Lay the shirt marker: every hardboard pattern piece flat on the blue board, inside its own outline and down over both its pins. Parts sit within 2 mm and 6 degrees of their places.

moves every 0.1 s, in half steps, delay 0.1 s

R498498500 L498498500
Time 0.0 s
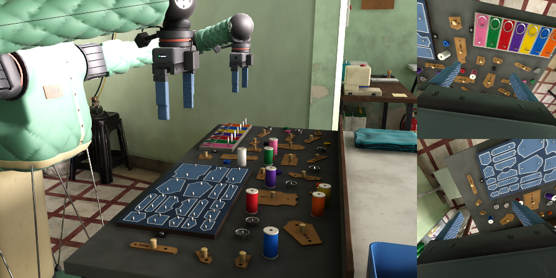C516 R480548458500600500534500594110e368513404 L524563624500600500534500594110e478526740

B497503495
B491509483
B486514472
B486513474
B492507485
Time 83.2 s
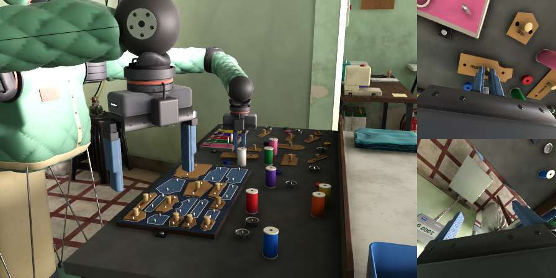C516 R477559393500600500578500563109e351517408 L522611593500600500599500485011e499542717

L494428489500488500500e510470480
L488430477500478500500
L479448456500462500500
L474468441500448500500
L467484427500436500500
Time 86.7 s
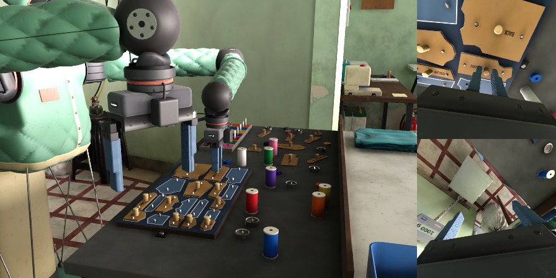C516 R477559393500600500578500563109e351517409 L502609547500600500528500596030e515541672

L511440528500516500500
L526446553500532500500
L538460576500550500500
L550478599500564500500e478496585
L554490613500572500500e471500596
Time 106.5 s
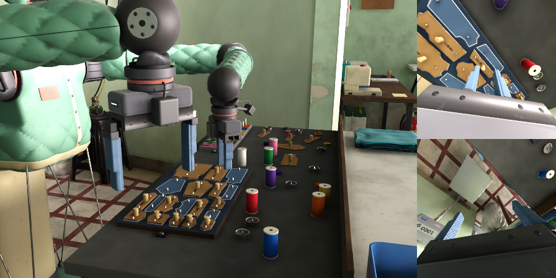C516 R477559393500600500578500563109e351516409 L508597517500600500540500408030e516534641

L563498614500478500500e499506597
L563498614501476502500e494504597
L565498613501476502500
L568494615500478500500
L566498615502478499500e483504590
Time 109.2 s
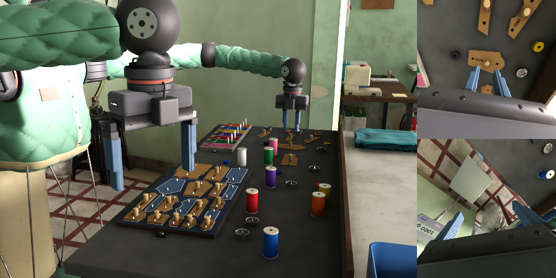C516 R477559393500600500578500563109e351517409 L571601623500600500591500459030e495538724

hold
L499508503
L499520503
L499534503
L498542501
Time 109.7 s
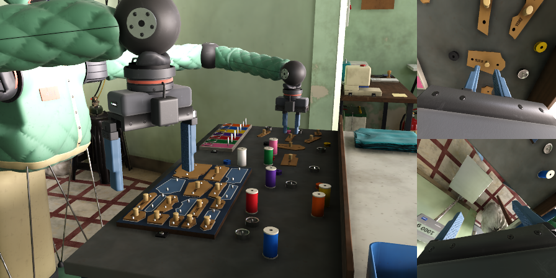C516 R477559393500600500578500563109e351517408 L571605623500600500591500459030e495539724

L498542501
L498534501
L498524501
L498512501500500500470
hold
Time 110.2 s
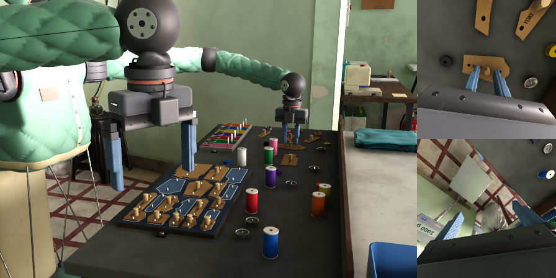C516 R477559393500600500578500563109e351517409 L571614623500600500591500459030e495543724

hold
hold
L499494503
L499484503e507492489
L498468501
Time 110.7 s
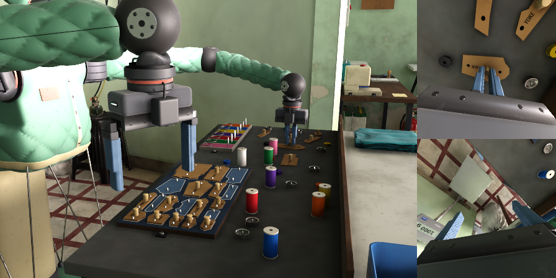C516 R477559393500600500578500563109e351517409 L571613623500600500591500459011e495543724

L497444499
L492428494500502500500
L479422482500508500500
L461432466500514500500e511476482
L441452444500524500500
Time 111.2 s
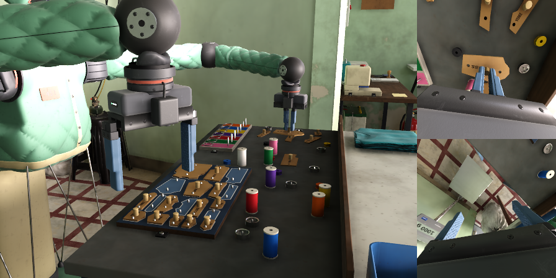C516 R477559393500600500578500563109e351517408 L568598620500600500590500456011e495538724

L422472425500532500500
L407490411500536500500
L406496407500536500500e529496448
L401498404501540502500
L401496404499540503500
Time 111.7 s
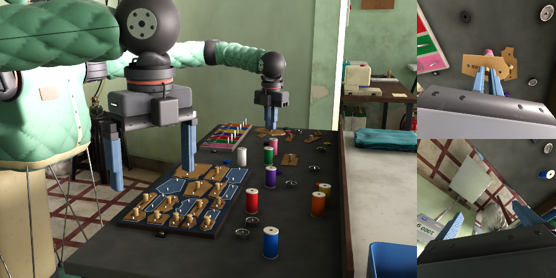C516 R477559393500600500578500563109e351517408 L547593598501600501573500431011e499535717

L401496406498540501500e533502434
L401498406500540500500e536500423
L401498406500540500500e536502417
L401500404498538501500e534502406
L401498404498540501500e533502403
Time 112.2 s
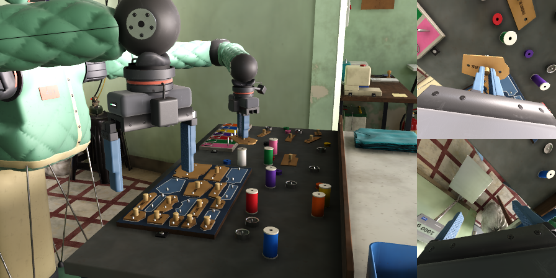C516 R477559393500600500578500563109e351516408 L521593573501600500543500410011e507534701

L401496406501540502500e532502399
L401496406501540502500e529502391
L402500408498538501500e524504387
L404498408498538501500e520508382
L404502408500538500500e515508379
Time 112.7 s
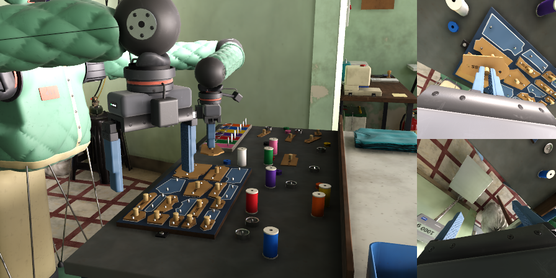C516 R477559393500600500578500563109e351516408 L495593547500600500508500400011e514532675

L405514409500538500500e511514374
L410528414498536501500e504526379
L429530431498530501500e499524401
Re518510503 L444542451498522501500e498532423
L467530471498514501500
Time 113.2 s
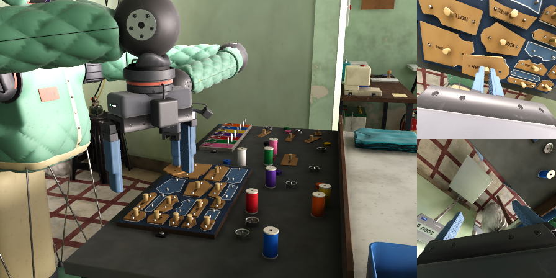C516 R476560393500600500578500563109e351518409 L472601524500600501476501403011e516537642

L483518487
L491514499
hold
hold
hold
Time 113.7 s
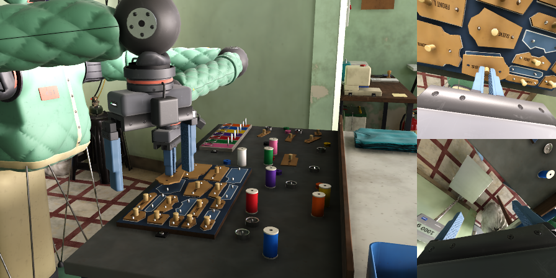C516 R477559393500600500578500563109e351516409 L470604522500600500473500404011e516538639

hold
hold
L501496504
L502496506
hold
hold
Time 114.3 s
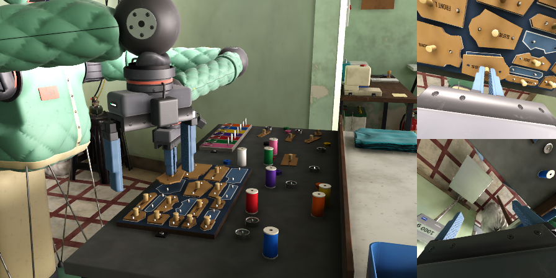C516 R477559393500600500578500563109e351516408 L470604522500600500473500404011e516538640

hold
L497504503
L497512503500502500500
L497518503
L499518503
L499518503
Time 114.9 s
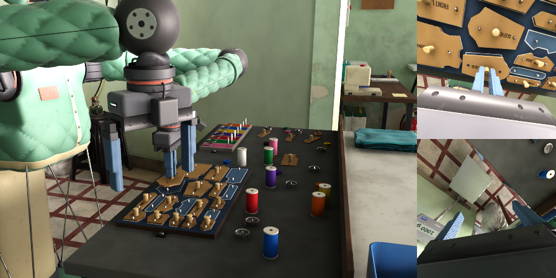C516 R477559393500600500578500563109e351516409 L470607522500600500472500404011e516540639

L498516501
L498512501
L499506503500500500510
hold
hold
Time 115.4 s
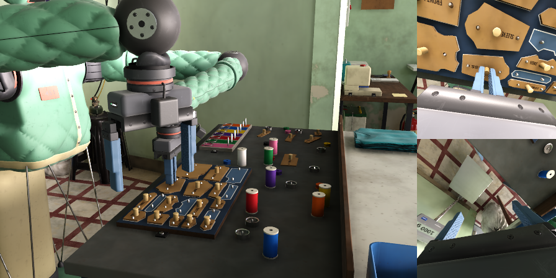C516 R477559393500600500578500563109e351516409 L470611522500600500472500404011e516542639

hold
L499494503
L499484503
L501470504499500498509
L504454511
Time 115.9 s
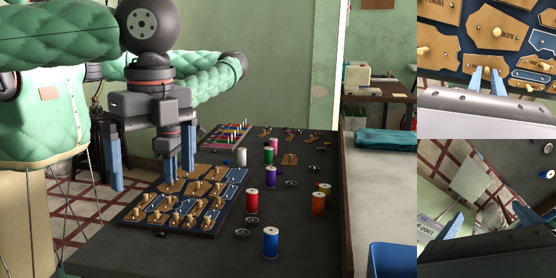C516 R477559393500600500578500563109e351516409 L470609522500600500472500404030e516542639

L510442524
L524446547500498500500e503474547
Re520502502 L538456570e501480573
L550474593500496500500e499494597
L557494608e494508616
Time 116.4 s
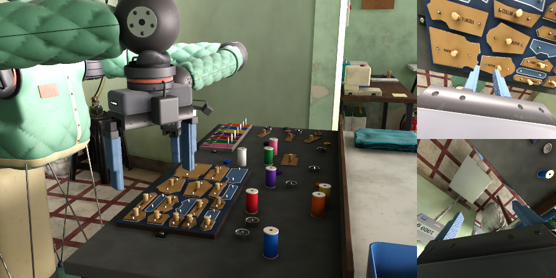C516 R476560393500600500578500563109e351516408 L477598537501600500474500404030e516535656

L563494614501496502500e488500628
L564498616
L564496616500496500500
L561496613e470508620
L561500615500496500500e464506613
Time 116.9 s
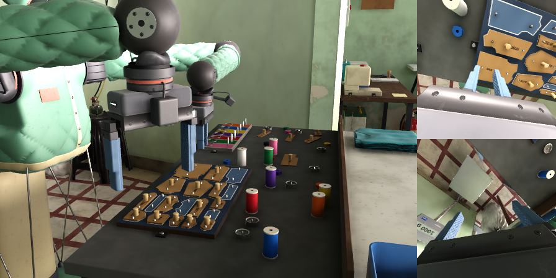C516 R477559393500600500578500563109e351517409 L493597563500600499476499403030e512535685

L564498618e458506613
L562500616502496499500e454508604
L564496618e451506599
L561498615500496500500e448508591
L564496616e445504588
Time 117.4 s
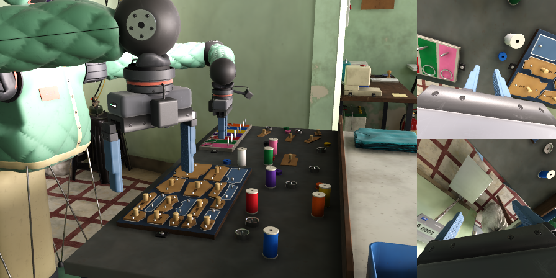C516 R477559393500600500578500563109e351517408 L510597594500600500479500402030e499536717

L562500616500496500500e444510584
L564496616e445510575
L563498618502496499500e446508566
L561500615502496499500e450508559
L563498614e450504552
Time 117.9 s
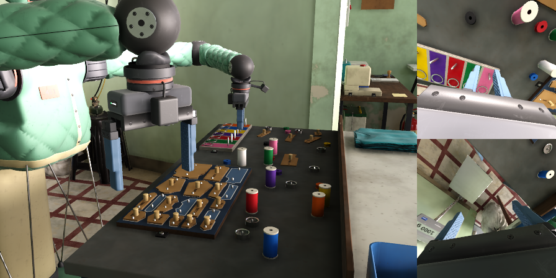C516 R477559393500600500578500563109e351516408 L526597624500600500483500402030e483537740

L563496614499496498500
L561498615
L561494613500496500500
L559498607502496499500
L555500602e478496516
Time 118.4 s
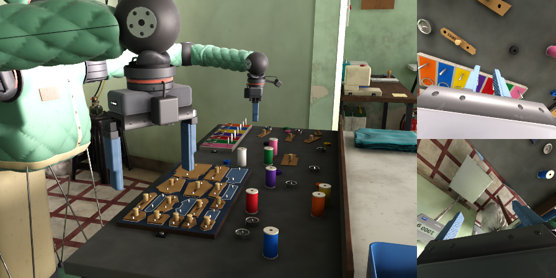C516 R477559394500600500578500563109e351517409 L545597657500600500486499401030e466539757

L544508582502498499500e485498513
L532512559
L518516536
L508510518
L501504504499498498500
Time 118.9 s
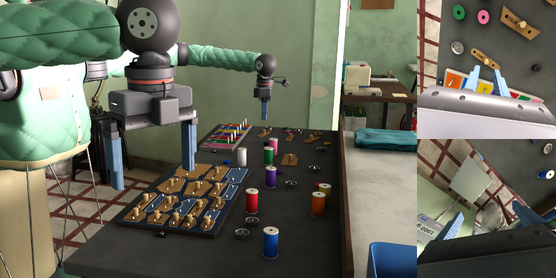C516 R477559394500600500578500563109e351516408 L553601672500600500487500401030e462539760

hold
hold
hold
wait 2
L497496497
L496496495
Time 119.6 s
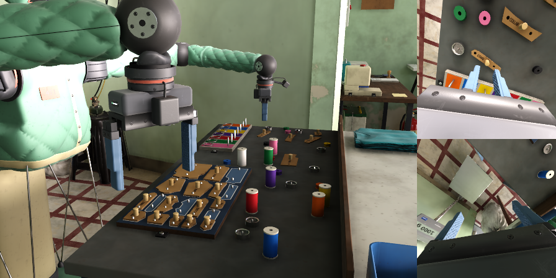C516 R477559394500600500578500563109e351516408 L553601671500600500488500401030e462540760

L497496497
hold
hold
L498506501
L498518501
L498532501
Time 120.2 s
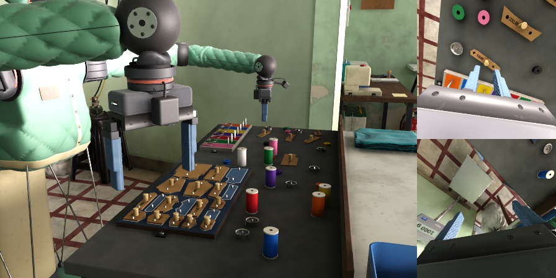C516 R477559394500600500578500563109e351516409 L553602671500600500488500401030e462540760

L497542499
L497542499
L497534499
L496522501
L498510501500500500470
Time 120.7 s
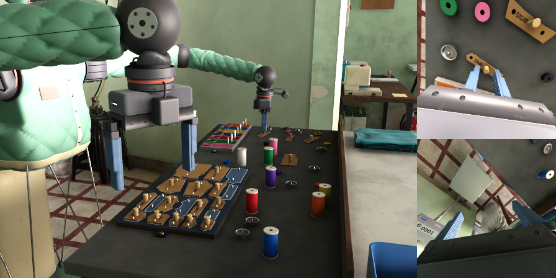C516 R477559394500600500578500563109e351516409 L553613671500600500488500401030e462542759

hold
L497498499
hold
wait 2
L498494501
L498484501
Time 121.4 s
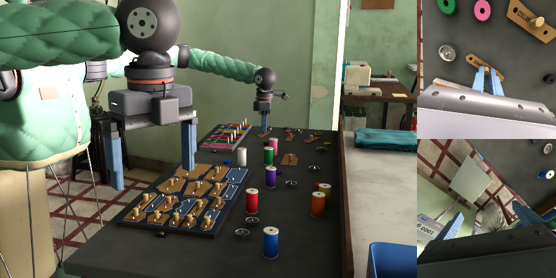C516 R477559394500600500578500563109e351516409 L553614671500600500488500401011e462542759

L498468501
L497446497
L493428492
Re518502503 L485422475e517484488
L475432456
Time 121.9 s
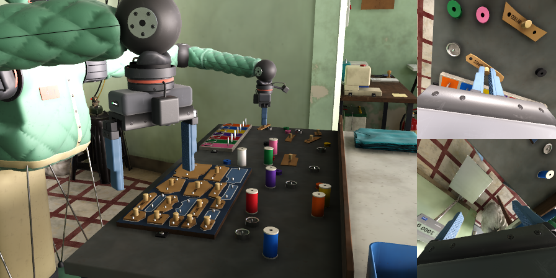C516 R477559394500600500578500563109e351516408 L552604670500600500488500401011e462541760

L463448426500498500500
L451472404500494500500
L443488392500494500500
L438494384500496500500e557490449
L434496379500496500500
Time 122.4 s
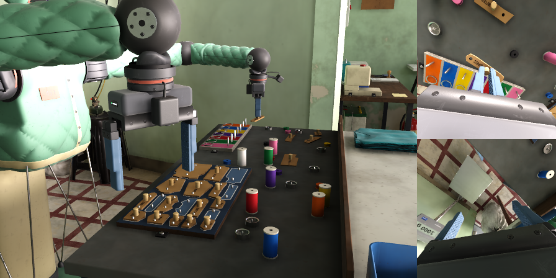C516 R477559394500600500578500563109e351517409 L542593650501600500491500400011e469538754

L437496380500494500500
L437498380499494503500
L438498382499496503500e570492420
L437498380498496501500e572492411
L435496380500494500500e570492407
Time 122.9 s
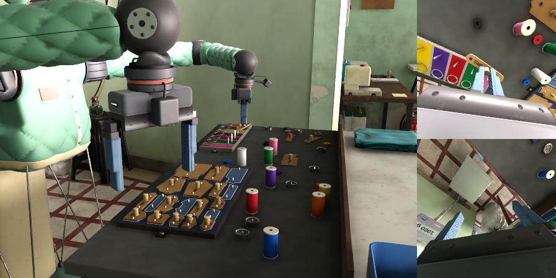C516 R477559393500600500578500563109e351516409 L524593615500600500496500400011e488535734

L435498380500494500500e570494399
L438498384500496500500
L438496382498496501500
L438498382498494501500e559498379
L438498384498494501500e553494373
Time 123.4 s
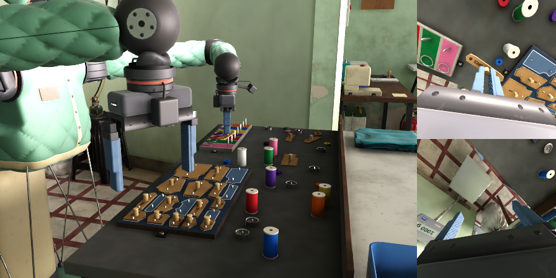C516 R477559393500600500578500563109e351517409 L509593586500600501500501400011e502534712

L438496382498494501500
L437498380
L438496382500496500500e536504362
L439498385499494498500e527498358
L438496384497494499500e519498361
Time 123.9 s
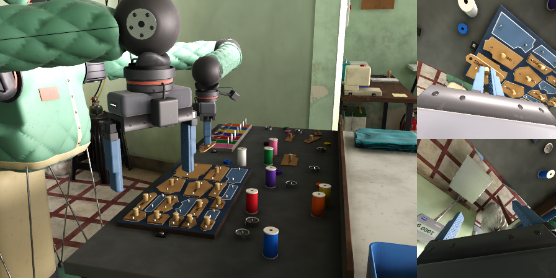C516 R477559393500600500578500563109e351516409 L493593554500600501505501400011e513533678

L436498382498494501500e512504359
L438496384e505508355
Re518500503 L438498382500496500500e498506355
L439504385497494499500e489512358
Re518510503 L439516387497494499500e483520367
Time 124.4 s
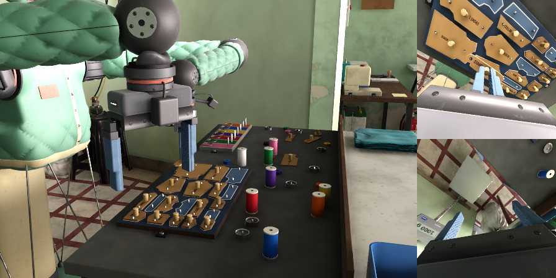C516 R477559393500600500578500563109e351515408 L477593522500600501510501400011e516531642

L443524392498496501500e476520371
Re518512503 L453538415500496500500
L465536434e482532420
Re515494501 L480528465497498499500
L489526487e495530472
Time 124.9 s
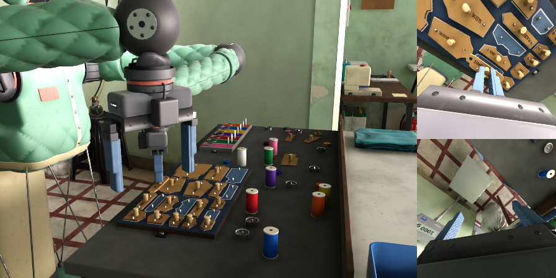C516 R477559393500600500578500563109e351515408 L463601495500600501514501401011e510536611

L497512497
hold
hold
hold
hold
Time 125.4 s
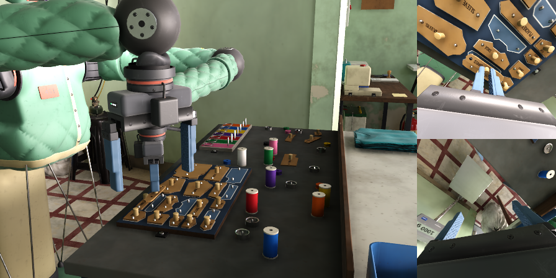C516 R477559393500600500578500563109e351515408 L462604494500600500514500401011e510537610

hold
L500496506
L501496508
hold
hold
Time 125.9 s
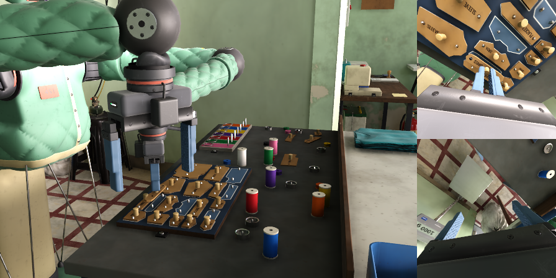C516 R477559393500600500578500563109e351515408 L463604494500600500514500401011e510537611

hold
L498504501
L498510501
L499516503
L497518503
L497518503
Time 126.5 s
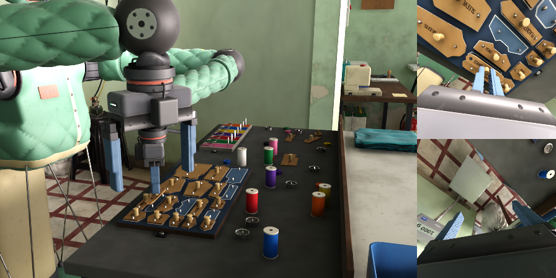C516 R477559393500600500578500563109e351515408 L463607494500600500514500401011e510539611

L499516503
L499512503
L499506503500500500510
hold
hold
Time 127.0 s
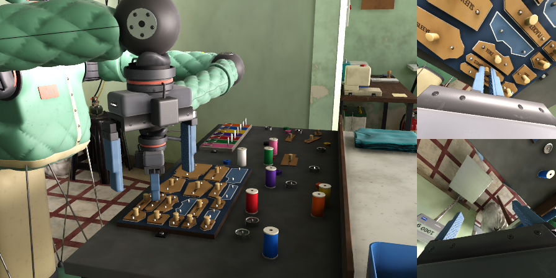C516 R477559393500600500578500563109e351515408 L462611494500600500514500401011e510541610

hold
L501494502
L501484504
L502470506500500500509
L509454516
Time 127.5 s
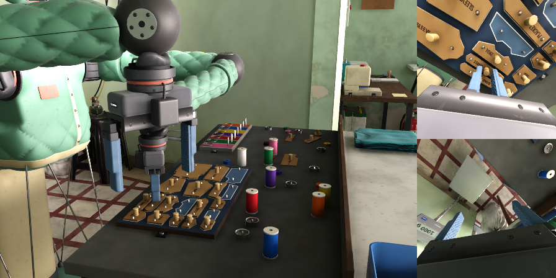C516 R477559393500600500578500563109e351515408 L463610494500600500514500401021e510541611

Re520504502 L520442529e507474527
L540446550e513474551
Re518506503 L559454569500502500500e521482575
L573476585e521498594
Re517496501 L582486595500502500500e518500606
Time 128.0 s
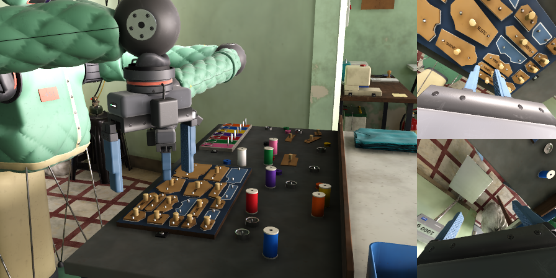C516 R477559393500600500578500563109e351514408 L473597506500600500513500401030e514533629

L585502603500502500500e513512608
L585502603500504500500e508514613
L588494599e503506611
L584498601500502500500e497506600
L587496602500502500500e493504599
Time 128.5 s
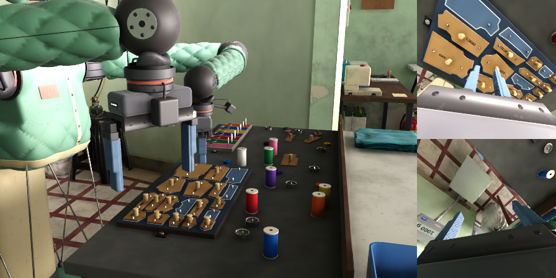C516 R477559393500600500578500563109e351516408 L493597529500600500511500401030e516534654

L583496599500504500500e490508596
L586496600e486506591
L588498601502502499500
L586500600502502499500
L583496599500502500500e479506577
